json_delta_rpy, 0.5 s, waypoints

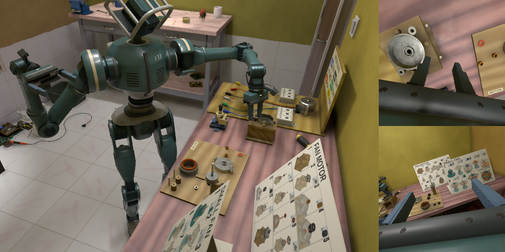R 282 -352 380, 85 53 -7, 53 -85 -2, 110. L 418 410 141, 18 2 -98, 15 -99 1, 44. Base. Camera 1212 -329 804, -73 37 -57, 44 90 3

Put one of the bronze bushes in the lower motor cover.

{"right": {"position": {"x": 0.2, "y": -0.1, "z": -0.1}}, "left": {"position": {"x": 15.5, "y": -129.1, "z": -44.8}, "rotation": {"roll": 2.2, "pitch": -16.1, "yaw": 15.2}, "grip": 0.24}}
